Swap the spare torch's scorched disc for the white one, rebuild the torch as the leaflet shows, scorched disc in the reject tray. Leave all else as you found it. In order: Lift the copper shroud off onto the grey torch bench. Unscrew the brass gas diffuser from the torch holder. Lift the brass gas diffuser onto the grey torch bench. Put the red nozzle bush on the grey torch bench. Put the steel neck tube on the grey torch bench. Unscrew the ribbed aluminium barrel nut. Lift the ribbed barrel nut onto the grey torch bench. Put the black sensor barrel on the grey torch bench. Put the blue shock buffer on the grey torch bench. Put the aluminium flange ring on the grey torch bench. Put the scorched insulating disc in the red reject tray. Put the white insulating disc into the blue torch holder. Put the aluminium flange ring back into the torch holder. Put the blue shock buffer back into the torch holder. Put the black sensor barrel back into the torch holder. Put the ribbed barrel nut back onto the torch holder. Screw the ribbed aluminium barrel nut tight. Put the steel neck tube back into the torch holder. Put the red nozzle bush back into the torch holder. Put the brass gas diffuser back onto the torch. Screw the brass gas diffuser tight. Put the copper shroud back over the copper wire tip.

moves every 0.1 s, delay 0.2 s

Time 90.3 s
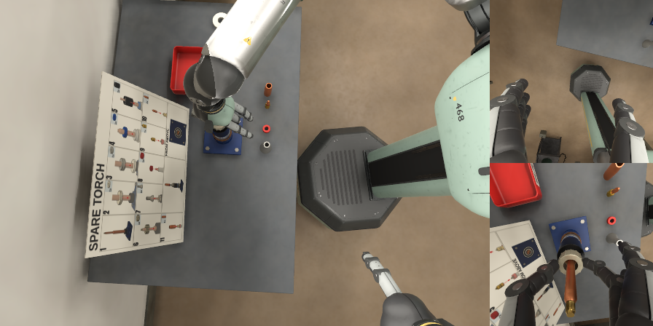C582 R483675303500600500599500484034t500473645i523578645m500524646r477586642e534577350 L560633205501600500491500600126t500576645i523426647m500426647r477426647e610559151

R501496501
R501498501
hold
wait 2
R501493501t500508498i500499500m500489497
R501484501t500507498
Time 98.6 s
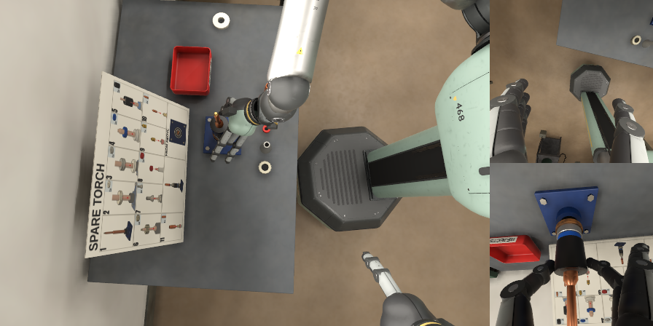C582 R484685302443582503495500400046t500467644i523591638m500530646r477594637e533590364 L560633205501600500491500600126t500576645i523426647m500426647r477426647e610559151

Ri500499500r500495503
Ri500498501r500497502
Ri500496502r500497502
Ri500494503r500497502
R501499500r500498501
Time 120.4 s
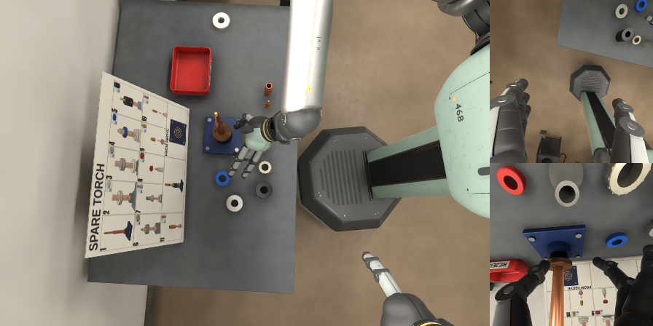C582 R493699299443582502495500400067t500457645i523602629m500542647r477603629e531594356 L560633205501600500491500600126t500576645i523426647m500426647r477426647e610560151

R486506503t500509500m500491500
R493502501t500511500m500489500
Rt500503499i500499501m500495499r500499500
Rt500505499i500496504m500493498r500497503
Rt500507498i500494505m500488497r500494505
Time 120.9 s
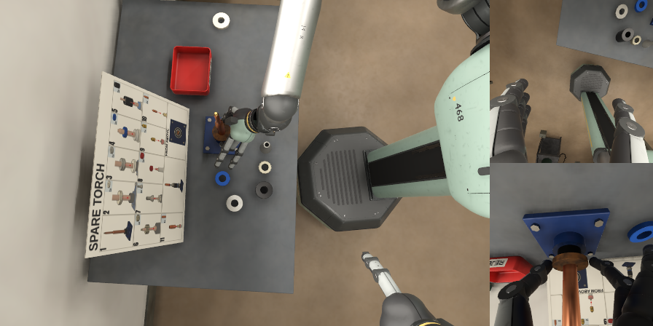C582 R484703302443582503495500400054t500463645i523602629m500534647r477603629e531597358 L560633205501600500491500600126t500576645i523426647m500426647r477426647e610559151

Ri500494505m500489498r500494505
Rt500510499i500494505m500487498r500492506
Ri500494505r500494505
Rt500510499i500493505r500497502
Rr500499501
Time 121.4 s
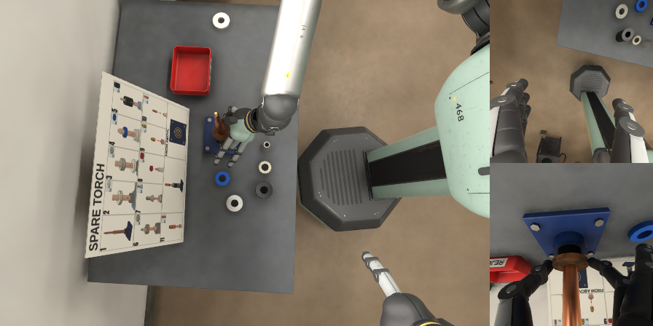C582 R484703302443582503495500400052t500463645i523595636m500533646r477591639e531597358 L560633205501600500491500600126t500576645i523426647m500426647r477426647e610559151

hold
R501498500i500496502r500498501
R501492500t500509499i500495503m500489498
R501484500t500508499i500495503
R501471501i500495503m500490498r500497502
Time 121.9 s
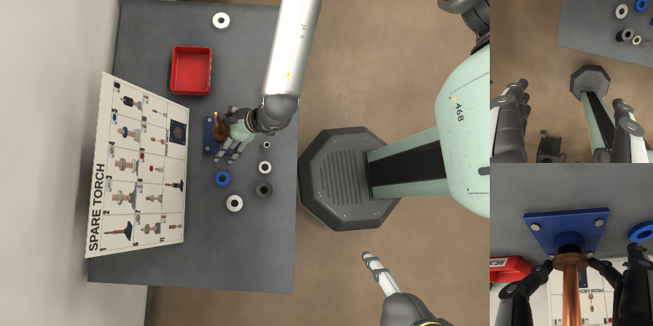C582 R484702302443582503495500400052t500463645i523587641m500533647r477588641e531596359 L560633205501600500491500600126t500576645i523426647m500426647r477426647e610559151

R501462501500500499500r500496502
R500465501500501495500i500498501m500491499
R499472501500501491500t500507499r500499501e506479503
R498477501499500487500r500498501
R497480500499500483500m500490498r500499500
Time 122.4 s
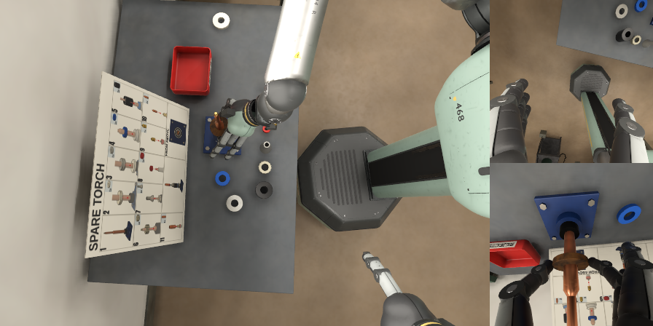C582 R484685302448586503494500400053t500463645i523582644m500534647r477584643e534586362 L560633205501600500491500600126t500576645i523426647m500426647r477426647e610559151

R497486500499500481500r500502499
R497491500499500481500r500500499
R496495500499500482500m500491498r500499500
R496497501499501482500r500501499
R497498500499500484500r500498501
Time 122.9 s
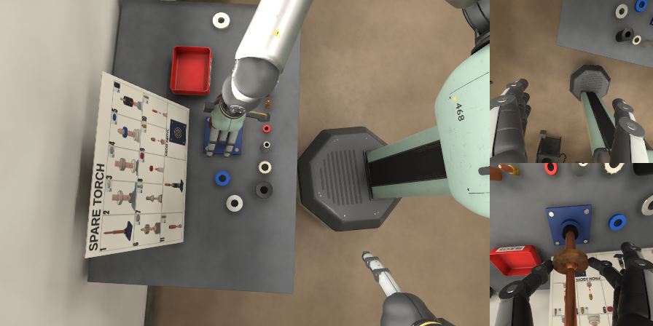C582 R483679302480598501495500400053t500463645i523582644m500533647r477583643e534583360 L560633205501600500491500600126t500576645i523426647m500426647r477426647e610559151

R498496500499500487500
R500488500499500492500
R501478500e503483490
R501464500500500499500e508472491
R501453501e509473492
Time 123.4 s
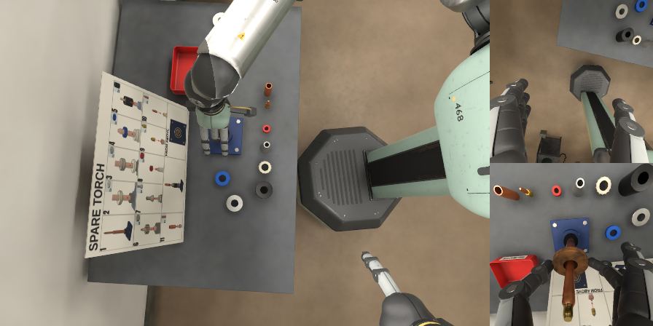C582 R482674302500600500495500400052t500463645i523582644m500533646r477581644e533581353 L560633205501600500491500600126t500576645i523426647m500426647r477426647e610559151

R501449501e509478494
R500453503500501500500e508480494
R496467509499503500500
R492485516498504500500
R487506526496507500500
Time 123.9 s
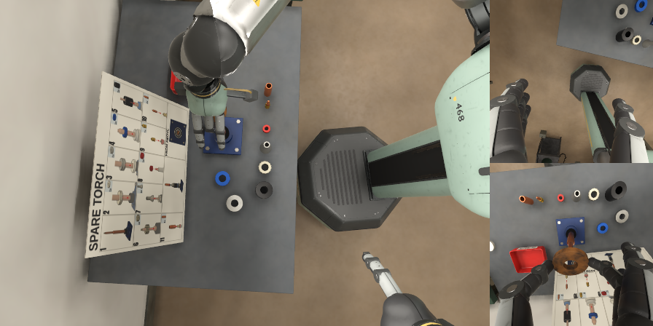C582 R482650303500600499493499400052t500463645i523582644m500533646r477581644e538568351 L560633205501600500491500600126t500576645i523426647m500426647r477426647e610559151

R483522533495509500500
R481531538495510501500
R481532537495510502500
R482533537495510502500
R482533537495510502500
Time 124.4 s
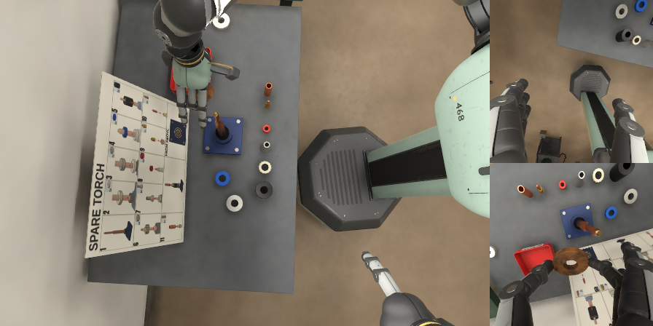C582 R472661320498600491477490403052t500463645i523582644m500533646r477581644e537578364 L560633205501600500491500600126t500576645i523426647m500426647r477426647e610559151

R482533537495511502500
R481533537495511503500
R481533537495510503500e500523512
R481532536495510503500
R483530533495510503500
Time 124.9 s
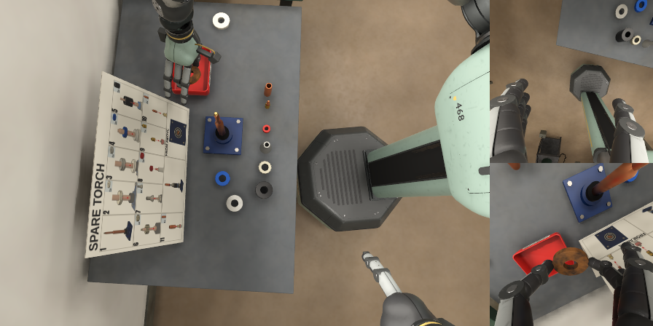C582 R459682342491598481457480412052t500463645i523582644m500533646r477581644e537591373 L560633206501600500491500600126t500576645i523426647m500426647r477426647e610559151

R485528532496509503500
R489521524497506503500
R493512514498504502500
R497504505
hold
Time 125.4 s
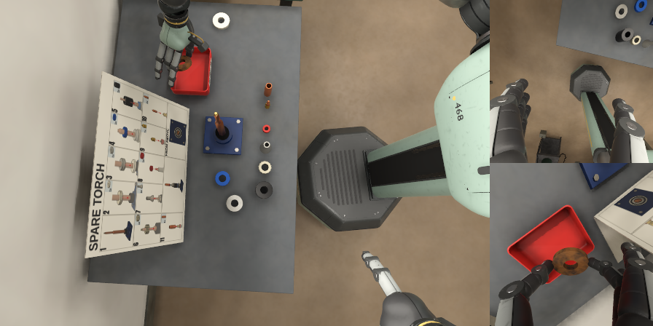C582 R452694355486596477448473419052t500463645i523582644m500533646r477581644e536602376 L560633206501600500491500600126t500576645i523426647m500426647r477426647e610559151

hold
R502499500
hold
hold
hold
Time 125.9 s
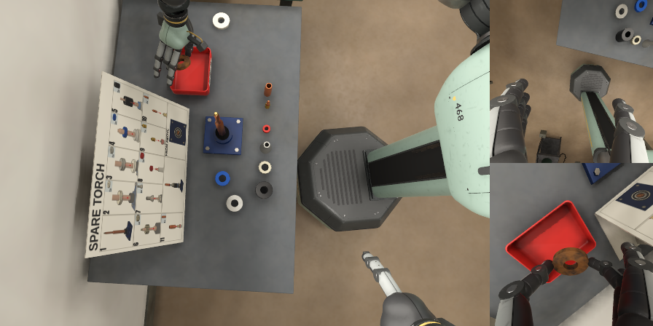C582 R452694355485596477448472419052t500463645i523582644m500533646r477581644e536602376 L560633206501600500491500600126t500576645i523426647m500426647r477426647e610559151

hold
hold
R502498499
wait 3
R502506500
R502515499
R503527497
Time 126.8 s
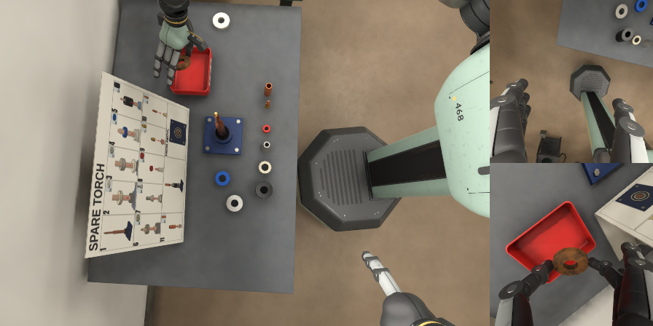C582 R452694355485596477448472419052t500463645i523582644m500533646r477581644e536603376 L560633206501600500491500600126t500576645i523426647m500426647r477426647e610559151

R502534496
R503529497
R502519498t500505499m500494499r500499500
R502508499t500502500m500498500
Rt500499500m500501500r500501500
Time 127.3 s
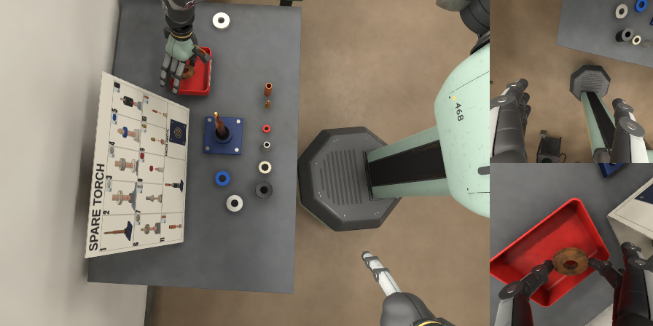C582 R453709353485596477448473419052t500463645i523582644m500533646r477581644e535612374 L560633206501600500491500600126t500576645i523426647m500426647r477426647e610559151

Rr500501500
Rt500499500
Rt500499500m500501500
Rt500496500m500503500
Rt500494500m500504500
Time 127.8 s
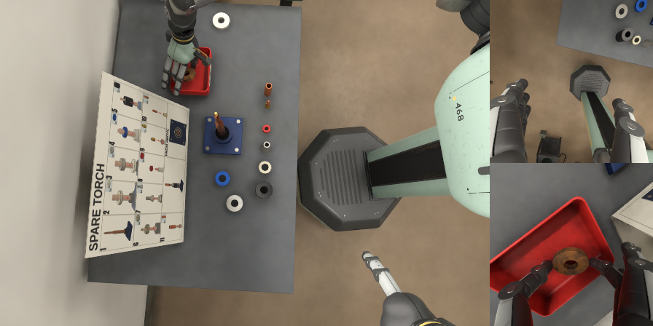C582 R453710353485596477448473419056t500462645i523582644m500535647r477581644e535612374 L560633206501600500491500600126t500576645i523426647m500426647r477426647e610559151

Rt500496500i500508495m500504500r500508495
Rt500499500i500512492m500503500r500512492
Ri500513492r500513491
R502497500i500513491r500513491
R502491500i500510492
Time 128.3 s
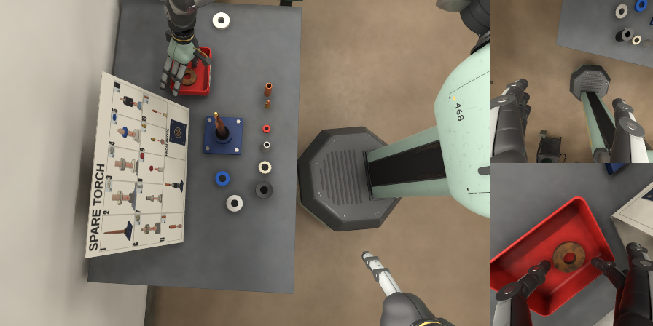C582 R453710353485596477448473419064t500458645i523592637m500539646r477591638e535612374 L560633206501600500491500600126t500576645i523426647m500426647r477426647e610559151

R501483501t500499500m500502500r500507495
R502472502500499500500r500504497
R504465504501497500500i500504496e502477504
R508472510501492499500t500499500i500503498r500501499
R512483517502487498500
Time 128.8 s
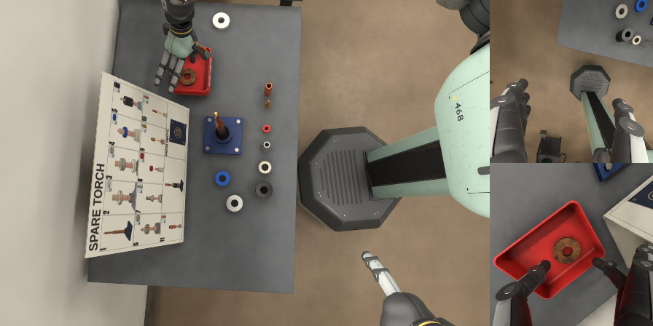C582 R453699354485596477449473418066t500458645i523599633m500541646r477602630e536605377 L560633206501600500491500600126t500576645i523426647m500426647r477426647e610559151

R514493521503484498500i500504496r500501499
R515497523504482499500i500502498e501499499
R516499524504482499500r500502498e500505502
R517499524504482499500e501504501
R517499523504482499500e501501501
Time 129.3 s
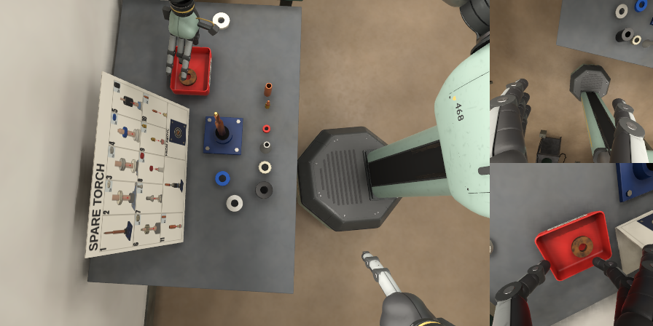C582 R460694366494598480476479405066t500457645i523602629m500541646r477601631e538601379 L560633206501600500491500600126t500576645i523426647m500426647r477426647e610559151

R517499523504481499500
R517499523504481499500
R517500523504482500500e504500504
R516502523504481500500
R516505522504481501500
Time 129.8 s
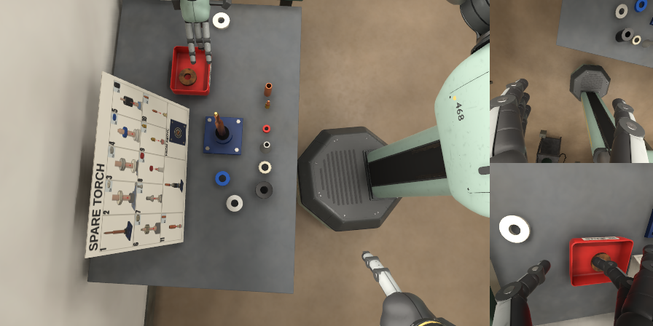C582 R470695380501599487514487402066t500457645i523602629m500541646r477601631e540600383 L560633205501600500491500600126t500576645i523426647m500426647r477426647e610559151

R516507521504481501500e507503511
R515510520504482501500e507505511
R514514519504482501500e507508512
R513515518503482502500e508510512
R514516517503482502500e509509512
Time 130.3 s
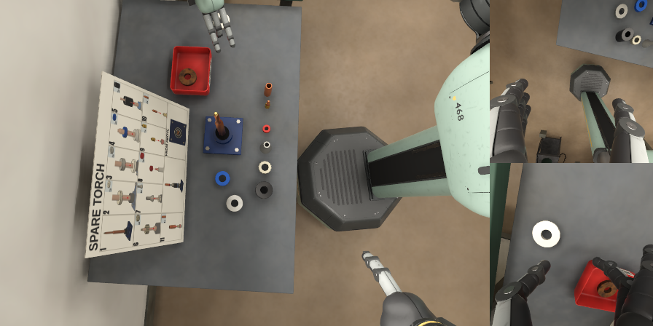C582 R477700391502600495545494411066t500457645i523602629m500541646r477601631e545601390 L560633206501600500491500600126t500576645i523426647m500426647r477426647e610560151

R512514516503484502500e508508512
R509510512502488502500e507507509
R506506507501493501500
hold
hold
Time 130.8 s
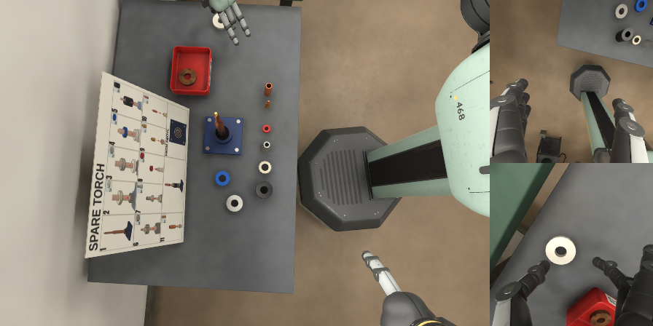C582 R482707398500600499566499425066t500457645i523602629m500541646r477601631e550605397 L560633206501600500491500600126t500576645i523426647m500426647r477426647e610559151

hold
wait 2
R504498500500502500500
R509497500500505500500
R516496500500509501500
R521495499500513501500
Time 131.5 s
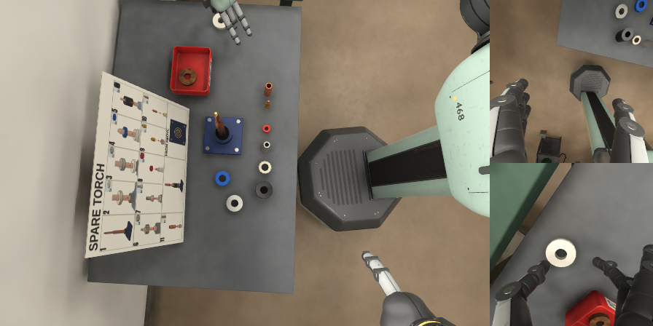C582 R483707398500600500565499424066t500457645i523602629m500541646r477601631e551604398 L560633206501600500491500600126t500576645i523426647m500426647r477426647e610559151

R525493499500517500500
R527493499500518500500
R528494500501518500500
R528494500500518500500
R528493499500518499500
